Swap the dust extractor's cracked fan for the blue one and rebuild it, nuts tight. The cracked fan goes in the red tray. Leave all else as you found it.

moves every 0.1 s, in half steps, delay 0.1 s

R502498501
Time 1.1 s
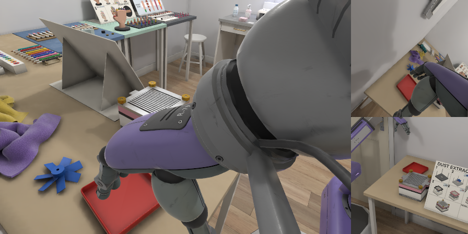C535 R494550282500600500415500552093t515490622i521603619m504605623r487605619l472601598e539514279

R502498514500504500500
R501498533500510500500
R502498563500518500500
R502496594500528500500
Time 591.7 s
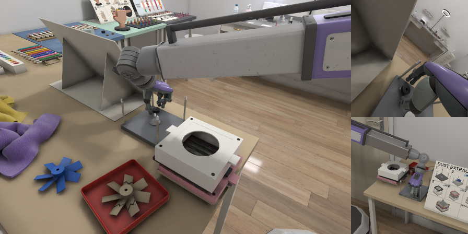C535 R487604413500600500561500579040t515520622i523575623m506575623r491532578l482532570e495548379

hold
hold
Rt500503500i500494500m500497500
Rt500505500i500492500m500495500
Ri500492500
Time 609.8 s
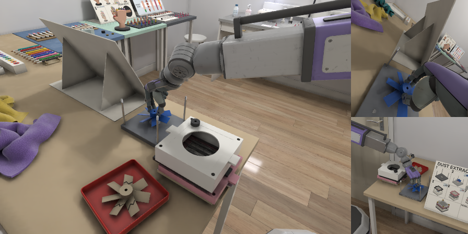C535 R487597397500600500440500580021t514529622i524565623m506564622r492529564l483531556e529540367

hold
Ri498485496
Rt504519494i498488497m500497499
Rt504516495i499489498m501499500
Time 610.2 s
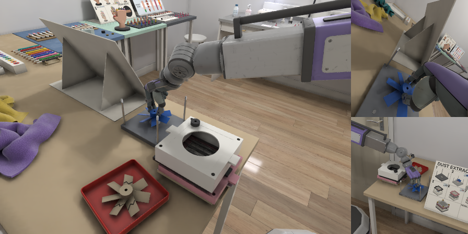C535 R487597397500600500440500580020t514529622i524565623m506563622r492529564l483531556e529540367

hold
Rt504517494m500497499
R501502502t504518494i498488497
R501504502
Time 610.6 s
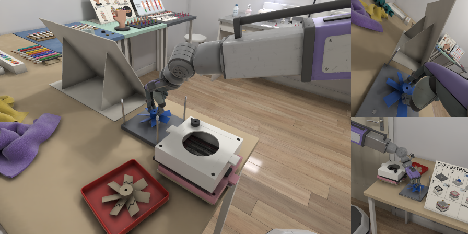C535 R487597397500600500440500580021t514529622i524564623m506564622r492529564l483531556e529540367

R501508502t504519493m500496499
R501512502t504521492i497487496m500495498
R501516502t504522491i497486496
R500516500
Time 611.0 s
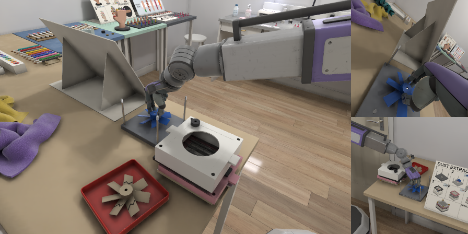C535 R487599397500600500440500580020t514529622i524565623m506563622r492529564l483531556e529541367

R500512500t504522492
R501506502
R501504502
hold
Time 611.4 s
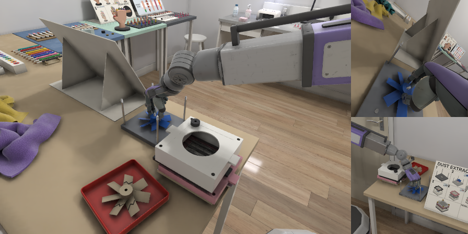C535 R487601397500600500440500580020t514529622i523565623m506563622r492529564l483531556e529544367

hold
Rt502512497i499493499m500498500
Rt500499500i500499500m500499500r500500501
Ri500501500m500501500r500500501
Rr500500499
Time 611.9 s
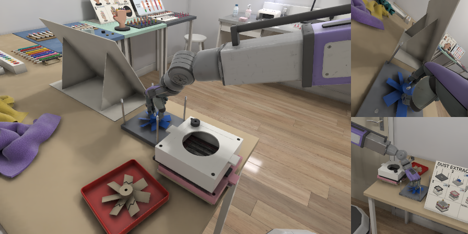C535 R487601397500600500440500580022t514527622i524565623m506563622r492529565l483531557e529544367

Rt500500499i500502500m500502500r500500499
Ri500502500m500503501
Rt500496500i500508500m500507501r500500501
Rt501492500i500514499m500513501r499500503l499501504
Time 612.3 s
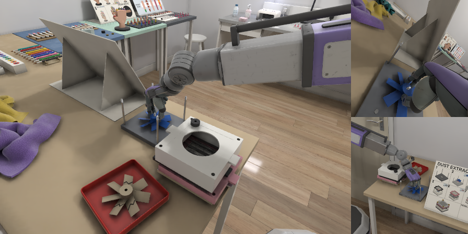C535 R487601397500600500440500580025t514526621i523566623m506564622r493529565l483531557e529544367

Ri500513498m500514501r499501509l499500505
Rt501497500i500510498m500507500l500500509
Rm501500500r499502509l500501507
Rm500498500l500501508
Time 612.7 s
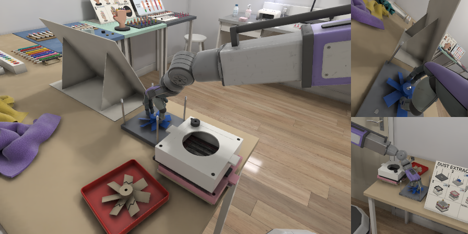C535 R487602397500600500440500580045t515519622i523580621m506577622r492530573l482531564e529544367

R503496501t500503500i500499501m501500500l500501506
Rt501511498i500494501m500497499r500500499l500500502
R503490501t502519496i499489501m500493498r501499496l501499497
R502480499t502520495i499488500m499491498
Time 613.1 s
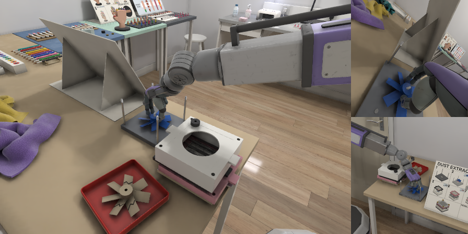C535 R487602397500600500440500580036t515525621i523577622m507575622r491531577l482532569e529544367

R500462500t499492501i500500501m500502501r500501501l500501502
R499438503t499489502l500501502
R501420502500498500500t499487502
R504412500500496500500t500494501i501502500r500500501l500500502
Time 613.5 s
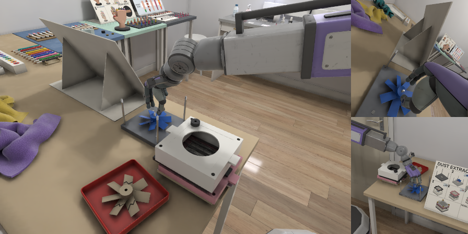C535 R487592397500600500440500580038t515521622i523574623m506574622r491532577l482532568e529537367

R511416491498482501500t500499500
R522434479498460501500t500502500
R537456468500436500500l500500502
R548476459500416500500
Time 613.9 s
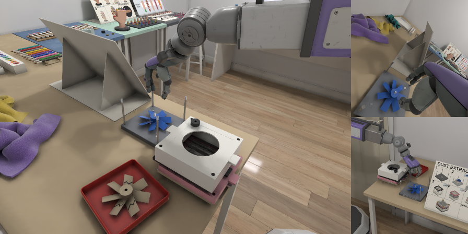C535 R491576393501600500420500560041t515519622i524575623m506575623r491532579l482532570e538522368

R555488452498402501500
R556490449498396501500
R556490449498394501500
R556490449497394499500
